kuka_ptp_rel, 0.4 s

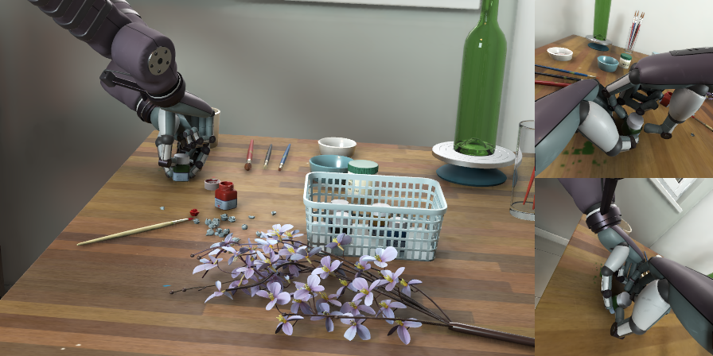R joints 41 49 43 107 -55 15 -18, 645 -190 27, 5 6 -100, 66 75 8, 19, tips 15 18 122, 15 69 124, 7 35 80, -9 32 70, -22 32 63. L joints 9 74 39 83 34 -9 -38, 656 -187 15, -7 -77 -63, -100 9 0, 14, tips 16 -13 139, 16 -48 141, 7 -38 66, -9 -36 58, -23 -36 52. Torso joints 476. Camera 450 -1666 473, 22 93 -30, 97 -22 4

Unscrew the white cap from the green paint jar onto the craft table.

R: PTP_REL {A1 -27.57, A2 -6.06, A3 -32.23, A4 3.66, A5 12.87, A6 -17.28, A7 10.72}
R: GRIP(17.3)
R: SET_index({index_x 1.6, index_y -2.4, index_z -0.7})
L: GRIP(0.1)
